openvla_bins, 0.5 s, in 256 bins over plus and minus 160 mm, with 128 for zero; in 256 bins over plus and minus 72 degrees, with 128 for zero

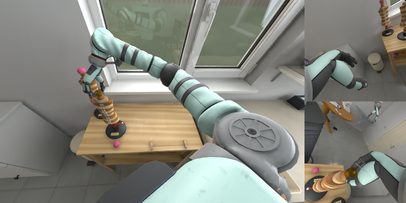R -243 -44 455, -3 67 74, -64 55 -53, 27, tips 13 20 105, 17 59 106, 3 59 105. L -536 308 71, 14 57 81, 54 64 -55, 51, tips 12 -7 104, 18 -71 105, 3 -71 105. Base. Head -33 45. Camera 682, 3 -67 -74

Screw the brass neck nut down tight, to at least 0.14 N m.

128 128 128 129 117 116 26 129 137 125 128 121 126 128 125 127 128 128 128 128 128 128 162 128 128 128 128 128 128 128 128 128 128 128 128 128 128
